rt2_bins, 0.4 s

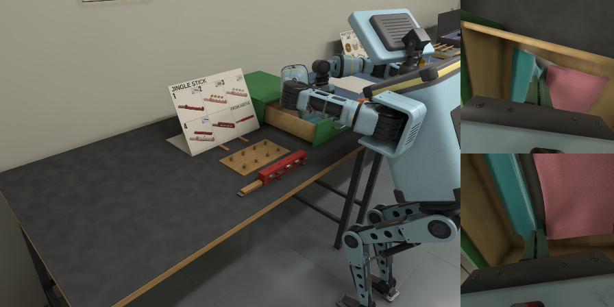R 524 -106 72, -27 1 -96, 96 1 -27, 2. L 521 80 77, -27 0 -96, 96 1 -27, 2. Base. Camera -336 1351 749, 62 -59 -51, -67 -74 3

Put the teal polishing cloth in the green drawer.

0 144 128 116 128 141 128 250 144 128 116 127 140 128 253 128 128 128
